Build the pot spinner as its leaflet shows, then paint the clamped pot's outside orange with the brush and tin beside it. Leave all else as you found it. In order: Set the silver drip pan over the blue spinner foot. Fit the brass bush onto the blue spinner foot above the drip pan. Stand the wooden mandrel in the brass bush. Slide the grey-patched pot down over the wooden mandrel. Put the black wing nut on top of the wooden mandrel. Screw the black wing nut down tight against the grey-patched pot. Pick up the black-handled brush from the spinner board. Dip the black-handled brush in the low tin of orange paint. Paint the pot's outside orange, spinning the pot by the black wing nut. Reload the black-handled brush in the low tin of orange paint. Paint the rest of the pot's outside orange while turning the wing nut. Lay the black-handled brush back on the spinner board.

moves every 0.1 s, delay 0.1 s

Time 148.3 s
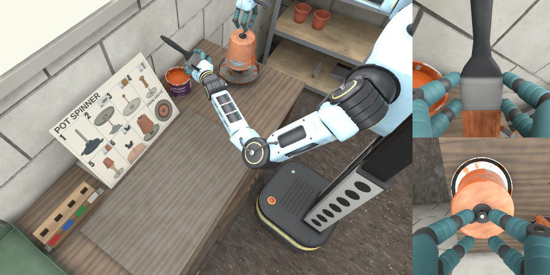C557 R540666491500600500433500426016t519484631i519516631m481516631r481484631e616620486 L488687465463521590566438542044t519530631i519470631m481470630r481531631e543670346

R503499500500569500500 L476486508488503522500
R502500500500569500500e499501499 L475489508488503521500
R502500500500565500500 L475491508489503521500
R502500499500547500500 L476493508489502521500
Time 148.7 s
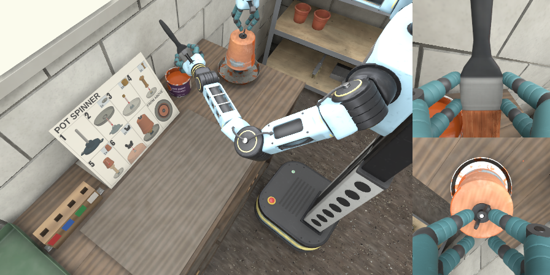C557 R540666491500600500400500495016t519484631i519516631m481516631r481484631e616620486 L480683468460523589581462546044t519530631i519470631m481470630r481531631e537662351

R502499499500526501500 L476494507489502521500
L479496507489502520500
L481496506491502517500
R502499500500500500500 L488497504494501512500
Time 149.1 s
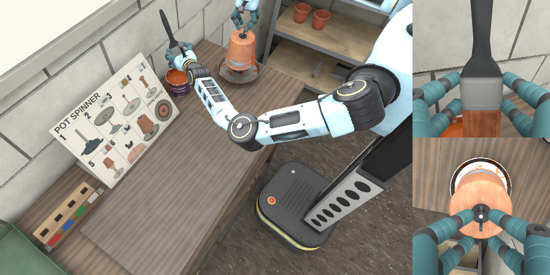C557 R540666491500600500407500536016t519484631i519516631m481516631r481484631e617620486 L471682470457524587588488547044t519530631i519470631m481470630r481531631e532655356

hold
hold
hold
hold
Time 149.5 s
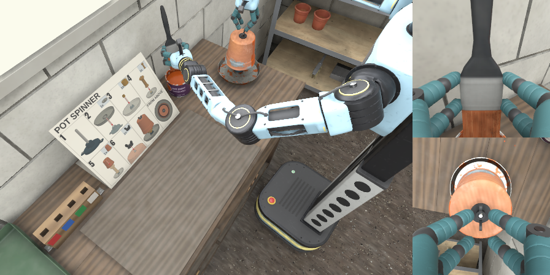C557 R540666491500600500407500536016t519484631i519516631m481516631r481484631e616620486 L467681471455524586589500546044t519530631i519470631m481470630r481531631e531652359

hold
hold
hold
hold
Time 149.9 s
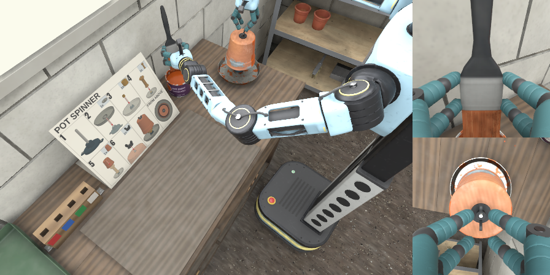C557 R540666491500600500407500536016t519484631i519516631m481516631r481484631e616620486 L467681471455524586589500546044t519530631i519470631m481470630r481531631e531652359

R503501499 L503500499
R502507499 L502508499
R502513498500501500500 L502517498
R502518498 L503526496
